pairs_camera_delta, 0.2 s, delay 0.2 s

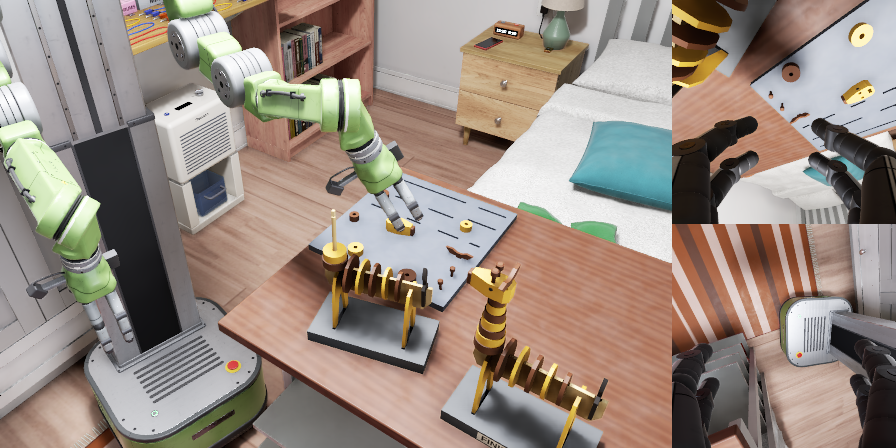R -422 155 1054, -12 66 74, -62 -63 47, 126, tips 18 -74 147, 18 74 147, -18 74 147, -18 -74 147. L 117 -28 1067, 45 61 65, -28 -60 75, 49, tips 18 33 147, 18 -32 147, -18 -33 147, -18 33 147. Base. Camera 855, -3 -79 -62

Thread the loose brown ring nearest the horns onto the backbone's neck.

R: position x=+0 y=+0 z=+0 rotation rx=+0.0 ry=+0.0 rz=+0.0 thumb thumb_x=+0 thumb_y=+0 thumb_z=+0 index index_x=+0 index_y=+0 index_z=+0 middle middle_x=+0 middle_y=+0 middle_z=+0 ring ring_x=+0 ring_y=+0 ring_z=+1 | L: position x=+33 y=+57 z=+71 rotation rx=-0.6 ry=+4.4 rz=+4.8 grip=+1 thumb thumb_x=+0 thumb_y=+0 thumb_z=+0 index index_x=+0 index_y=+0 index_z=+0 middle middle_x=+0 middle_y=-1 middle_z=+1 ring ring_x=+0 ring_y=+1 ring_z=+0 | base forward=+0 left=+0 turn_left=+0.0
